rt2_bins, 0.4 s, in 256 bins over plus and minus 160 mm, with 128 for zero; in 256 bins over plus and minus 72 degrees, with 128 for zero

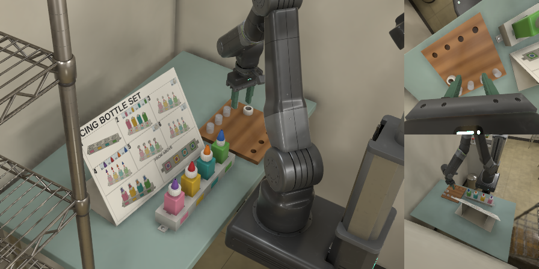R 366 -329 131, 0 1 -100, 43 90 1, 47. Base. Camera -210 1024 1242, 35 -67 -65, -86 -51 6

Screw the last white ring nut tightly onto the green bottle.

0 134 69 97 128 128 180 146 128 128 128
